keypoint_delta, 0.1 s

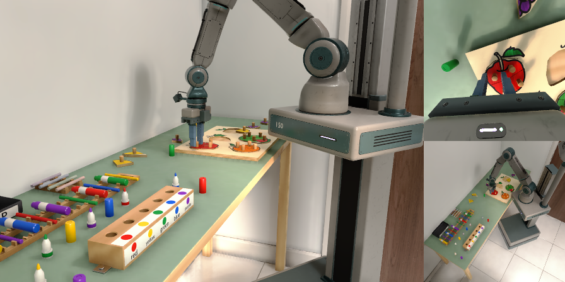R -51 335 1355, 0 100 0, 55 0 83, 30. Base. Camera 369, 0 24 97, 100 -1 0

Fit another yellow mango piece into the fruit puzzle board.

R486478496501500500500500500
